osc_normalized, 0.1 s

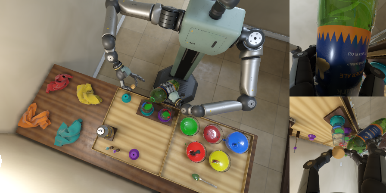R 484 -328 265, 37 64 -68, -86 51 1, 23, tips 0 -19 144, 23 78 145, 0 21 146, -23 78 145. L 400 -134 160, -48 -77 -42, 60 6 -80, 79, tips 0 55 143, 23 -43 147, 0 -41 147, -23 -40 147. Base. Camera 769 -135 1232, -25 -10 -96, -33 94 -1

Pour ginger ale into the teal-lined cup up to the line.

[-0.001, 0.000, 0.007, 0.000, 0.000, 0.000, 0.88, 0.000, 0.000, 0.000, 0.000, 0.000, 0.000, 0.000, 0.000, 0.000, 0.000, 0.000, 0.000, -0.003, 0.006, 0.001, 0.000, 0.000, 0.000, -0.01, 0.000, 0.000, 0.000, 0.000, 0.000, 0.000, 0.000, 0.000, 0.000, 0.000, 0.000, 0.000, 0.000, 0.000, 0.000]
